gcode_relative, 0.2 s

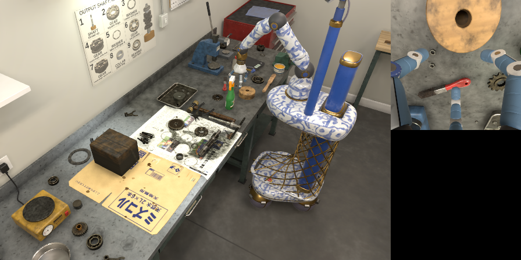R 460 26 74, 0 1 -100, 39 92 1, 89, tips 0 -55 147, 44 25 147, -44 25 147. Base. Camera -335 1708 1248, 42 -62 -66, -82 -57 1

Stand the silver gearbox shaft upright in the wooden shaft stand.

G91 G1 X36.1 Y-6.0 Z-4.0 A0.2 B0.0 C5.8 S70.4
M100 (thumb) 0.0 6.7 -0.2
M100 (index) -5.9 -3.5 0.0
M100 (middle) 5.9 -3.5 0.0
